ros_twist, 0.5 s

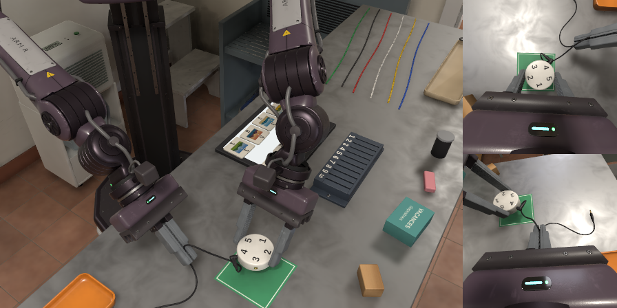R 742 67 44, 55 50 -66, 67 -74 0, 1. L 749 180 50, 32 -36 -88, -75 -66 0, 59. Camera 1152 71 632, -73 12 -68, 17 99 0

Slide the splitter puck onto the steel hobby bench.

right_twist: {linear: {x: 0.000, y: 0.000, z: -0.020}, angular: {x: -0.02, y: 0.01, z: 0.00}}
right_gripper: {position: 0.000}
left_twist: {linear: {x: 0.003, y: 0.001, z: -0.058}, angular: {x: -0.01, y: -0.01, z: 0.02}}
left_gripper: {position: 0.049}
